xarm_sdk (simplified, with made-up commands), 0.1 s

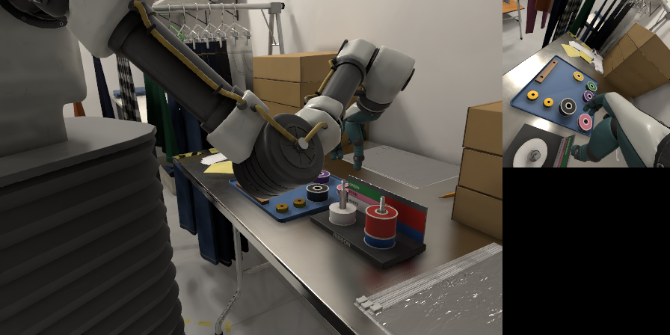R 498 -333 125, -1 0 -100, 59 81 0, 66, tips 15 6 124, 24 87 126, 6 87 125, -10 40 66, -22 39 60. Base. Camera -223 -610 384, 75 57 -34, 59 -81 -6
arm.set_servo_cartesian([498.1, -333.3, 125.0, -179.9, -0.4, 144.0])
arm.set_gripper_position(588)
arm.move_thumb(14.6, 5.7, 124.3)
arm.move_index(23.8, 87.4, 125.7)
arm.move_middle(5.8, 86.9, 125.1)
arm.move_ring(-9.9, 39.8, 66.3)
arm.move_little(-21.7, 39.0, 59.6)
base.move(0.0, 0.0, 0.0)

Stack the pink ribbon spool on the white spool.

arm.set_servo_cartesian([527.2, -323.3, 118.1, -180.1, 0.2, 134.5])
arm.move_thumb(14.7, 5.8, 124.4)
arm.move_index(23.7, 88.0, 125.7)
arm.move_middle(5.7, 87.0, 125.1)
arm.move_ring(-9.9, 39.7, 66.3)
arm.move_little(-21.7, 39.7, 58.8)
